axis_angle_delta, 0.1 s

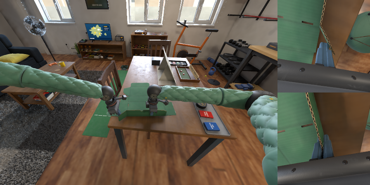R 613 -94 36, 1 0 -100, -100 -1 -1, 2. L 592 134 49, 1 -26 -96, -100 -1 -1, 0. Base. Head 0 40. Camera 146 1 636, 76 0 -65, 0 -100 0

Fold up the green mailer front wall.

right position: -0.2 0.0 -0.6; rotation: 0.10 0.84 -0.53 0.9; gripper: 0.0
left position: -2.2 -4.1 0.0; rotation: 0.33 0.80 -0.50 0.4
base: 0.0 0.0 0.0
